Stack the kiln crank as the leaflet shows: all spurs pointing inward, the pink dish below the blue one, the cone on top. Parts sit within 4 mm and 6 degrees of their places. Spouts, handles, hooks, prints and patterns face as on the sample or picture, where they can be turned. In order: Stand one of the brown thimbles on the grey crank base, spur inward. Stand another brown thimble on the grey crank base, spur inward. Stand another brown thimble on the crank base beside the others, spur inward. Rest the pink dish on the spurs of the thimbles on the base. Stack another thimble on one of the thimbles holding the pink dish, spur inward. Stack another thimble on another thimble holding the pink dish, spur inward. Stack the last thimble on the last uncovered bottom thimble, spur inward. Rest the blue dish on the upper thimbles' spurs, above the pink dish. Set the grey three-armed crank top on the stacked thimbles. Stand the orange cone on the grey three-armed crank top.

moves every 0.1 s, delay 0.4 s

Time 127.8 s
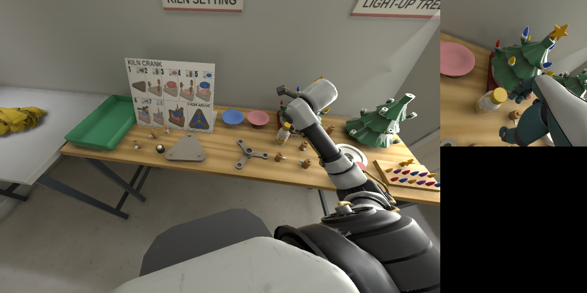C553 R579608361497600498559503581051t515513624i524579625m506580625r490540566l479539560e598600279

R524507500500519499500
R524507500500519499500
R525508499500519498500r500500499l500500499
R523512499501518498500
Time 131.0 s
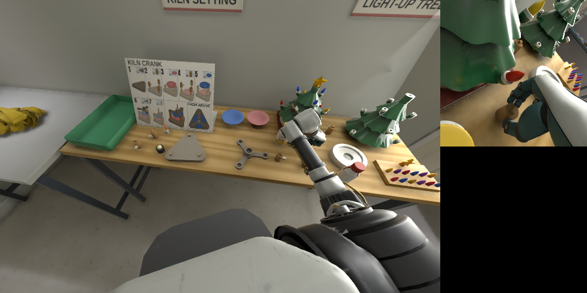C553 R605641361500600500596501529027t515526624i524569625m506569625r490540566l479539560e589610275

R499490499t502519494i499495498m500493497r500500497
R496482499t502519494i499492498m500492497r500500497l501500497
R486477494500495500500t502518494i499488497m500489497r500500497l501501497
R475477488500489500500t501517495r500500497
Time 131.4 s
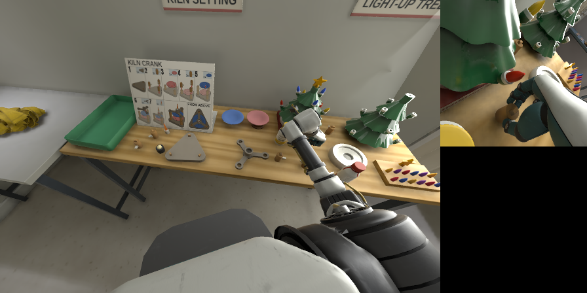C553 R605641361500600500596500529026t515527624i524567626m506568625r490541566l479539560e589610275

R465480481500484499500r500500497l500500498
R458481478500482500500t501518494r500500497l500500498
R455483477500480500500i498491498m500491497l500500498
R454482479500480500500t502517495m500492497r500501497l500501498
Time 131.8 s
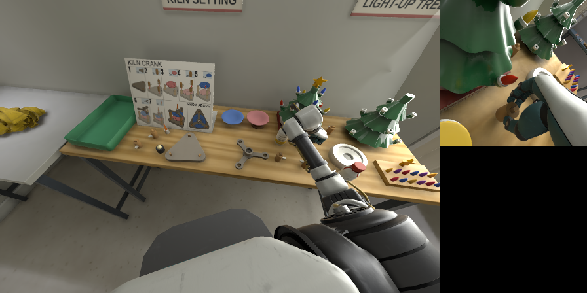C553 R603636361499600500595501531022t516531623i524568625m506568625r490541563l479539556e591609275

R454483486499480500500t502516495l500501498
R452483494499480501500i499492498
R451483504500480501500t501515495m500493497r499501499l500501499
R451483511500480500500
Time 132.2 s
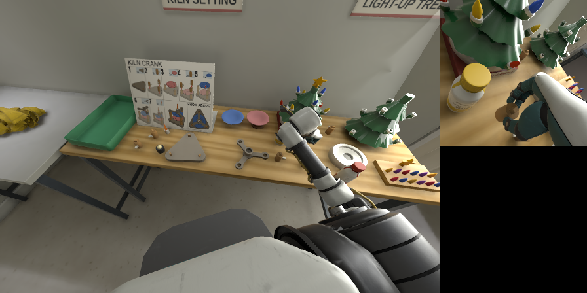C553 R588628353500600500585500553022t515530624i524567625m506567625r490540559l479540553e593610269

R452483515500480500500r499501499
R453485515500480500500r500501499
R458493514500481500500t501516495
R465503511500483500500
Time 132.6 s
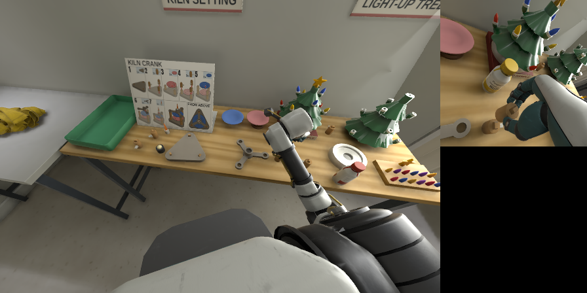C553 R570622349500600500567500574022t516530624i524567625m506567625r490542557l478541551e577620270

R479512506500487500500i498491498
R491516501500493500500
R498512498500497500500
hold
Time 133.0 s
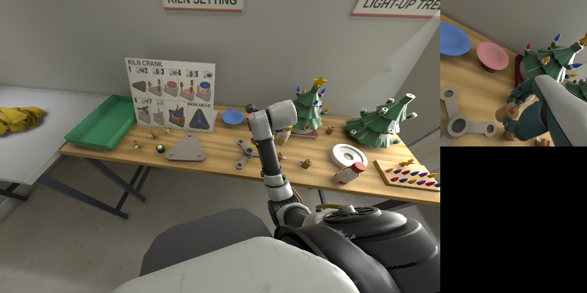C553 R552617355500600500544500590022t516530624i524567625m506567625r490543556l478542551e551625278

hold
hold
hold
hold
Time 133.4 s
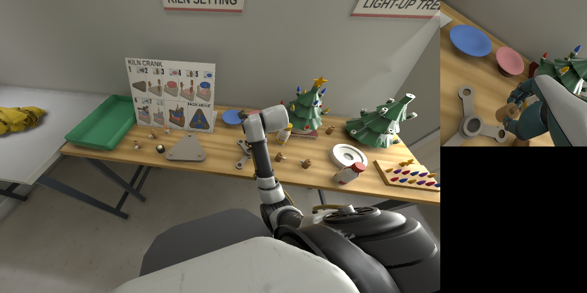C553 R546622357500600500532500595022t516530624i524567626m506567625r490543556l478542551e547626275

B499500506
B498499516
B497498528
B496498539
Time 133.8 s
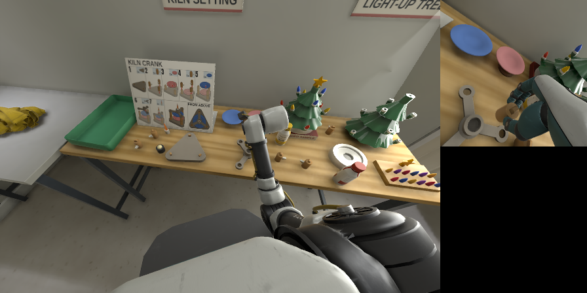C553 R546622357500600500532500595022t516530624i523567626m506567625r490543556l478542551e547626275

B495497550
B494497560
B493496567
B492496573
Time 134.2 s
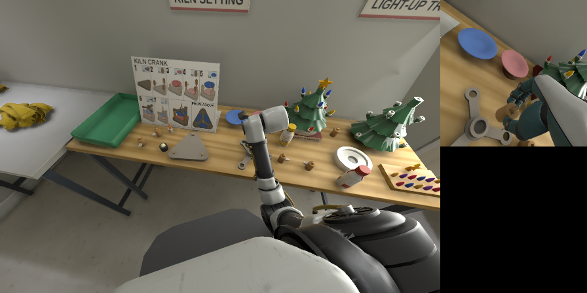C553 R546622357500600500532500595022t516530624i523567626m506567625r490543556l478542551e547626275

B491495578
B491495582
B491495582
B492495581
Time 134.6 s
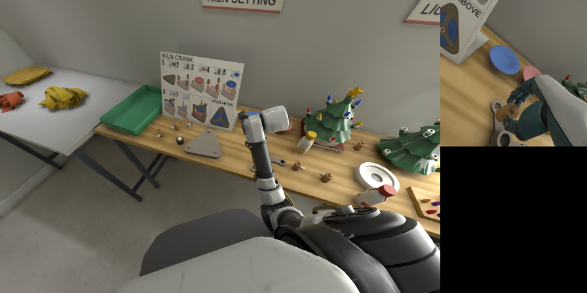C553 R546622357500600500532500595022t516530624i523567626m506567625r490543556l478542551e547626275

B492495579
B492495575
B493496567
B494497560
